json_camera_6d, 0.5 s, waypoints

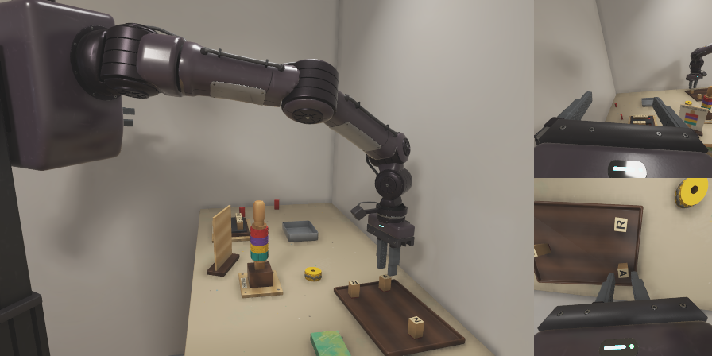R 287 213 877, 0 98 22, -36 -20 91, 29. L -438 -195 1171, 95 0 30, 27 45 -85, 110. Base. Camera 475, 0 -97 -23
{"right": {"position": [0.287, 0.213, 0.877], "rotation": [-0.932, 0.078, -0.354, -0.362, -0.205, 0.909], "gripper": 0.029}, "left": {"position": [-0.438, -0.195, 1.171], "rotation": [0.133, -0.895, -0.425, 0.269, 0.445, -0.854], "gripper": 0.110}, "base": [0.000, 0.000, 0.000]}

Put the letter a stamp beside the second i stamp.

{"right": {"position": [0.287, 0.237, 0.883], "rotation": [-0.938, 0.083, -0.336, -0.346, -0.213, 0.914], "gripper": 0.029}, "left": {"position": [-0.438, -0.195, 1.171], "rotation": [0.132, -0.895, -0.426, 0.269, 0.445, -0.854], "gripper": 0.110}, "base": [0.000, 0.000, 0.000]}
